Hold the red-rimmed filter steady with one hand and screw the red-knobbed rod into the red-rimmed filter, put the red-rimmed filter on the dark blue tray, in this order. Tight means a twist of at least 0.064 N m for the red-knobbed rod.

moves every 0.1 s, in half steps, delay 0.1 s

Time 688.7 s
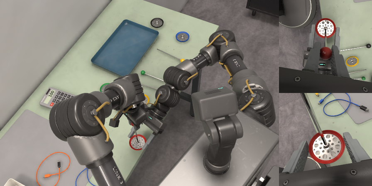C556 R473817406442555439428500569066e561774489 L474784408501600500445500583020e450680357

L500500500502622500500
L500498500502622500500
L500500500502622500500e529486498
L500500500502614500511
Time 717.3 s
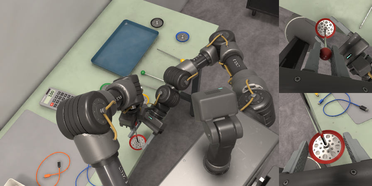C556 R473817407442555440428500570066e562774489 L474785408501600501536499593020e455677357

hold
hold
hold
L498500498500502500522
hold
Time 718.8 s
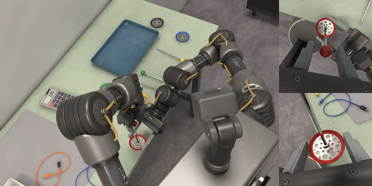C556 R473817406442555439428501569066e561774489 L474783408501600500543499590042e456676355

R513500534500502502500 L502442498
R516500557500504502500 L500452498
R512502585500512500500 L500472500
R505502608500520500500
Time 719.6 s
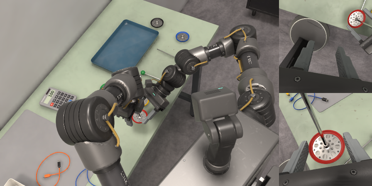C556 R474818440430554453445501583066e581769490 L474771408501600500543499590042e458671349

R476506646502542500500e525490499
R476506644500542500500e516494500
R476506646500542500500
R478504647502540500500
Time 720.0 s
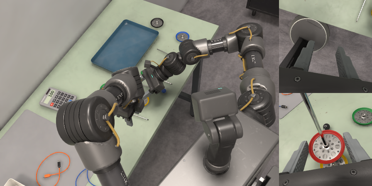C556 R469819469420554474470501595066e586767490 L474771408501600500543499590042e458671349

R478506647502540500500
R478506647502542500500
R478506645500542500500
R480504647500542500500
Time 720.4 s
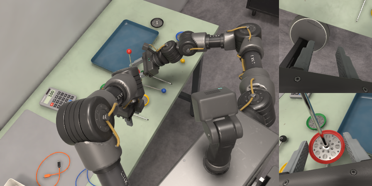C556 R465820498416554497497500600066e585767490 L474771408501600500543499590042e458671349

R480504645502542500500
R481508641502542500500
R482514625502536500500
R484522607500530500500
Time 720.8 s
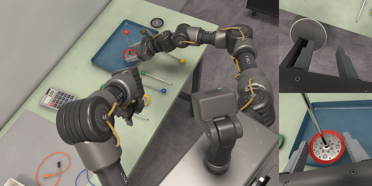C556 R462822527419554520525500597066e577769490 L474771408501600500543499590042e458671349

R489534577500520500500
R493542552502512500500
R496542528
R497536514
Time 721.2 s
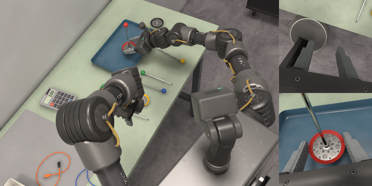C556 R460827541421554530536500593066e568773489 L474771408501600500543499590042e458671349

R497526503
R498518500
R500510500
R500506498
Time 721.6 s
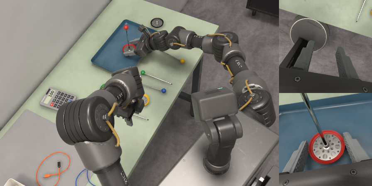C556 R460834543422554531536500593066e564776488 L474771408501600500543499590042e458671349

hold
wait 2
R500500500
hold
R500500500500500500522
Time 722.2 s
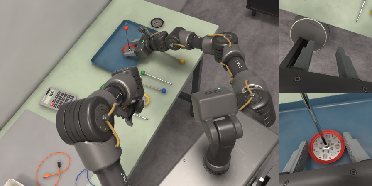C556 R460834543422554531536500593066e564776488 L474771408501600500543499590042e458671349

hold
hold
hold
hold
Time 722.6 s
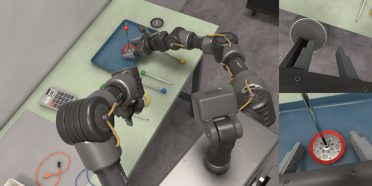C556 R460834543422554531536500593088e564776488 L474771408501600500543499590042e458671349

hold
R502494498
R507486495
R518470492
R531452490
R540436486
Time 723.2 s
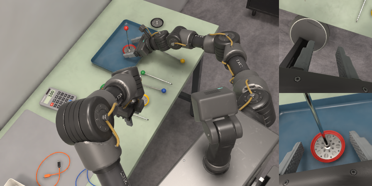C556 R461832542422554531536500593088e567775489 L474771408501600500543499590042e458671349

R547424482
R548422480
R543426481
R534440487e544458504
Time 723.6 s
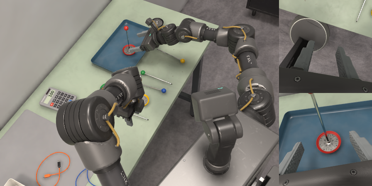C556 R470818539422554531537499593088e580767491 L474771408501600500543499590042e458671349

R523458491e528470502
R513476495
hold
hold
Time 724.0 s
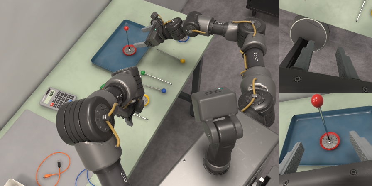C556 R475809536422554531536500593088e587762491 L474771408501600500543499590042e458671349

hold
hold
hold
hold
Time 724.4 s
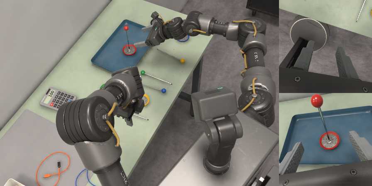C556 R475809537422554531536500593088e587762491 L474771408501600500543499590042e458671349

hold
hold
hold
hold
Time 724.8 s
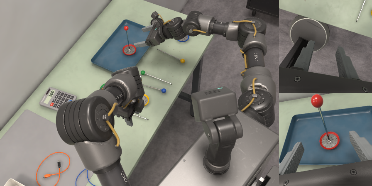C556 R475809537422554531536500593088e587762491 L474771408501600500543499590042e458671349

done
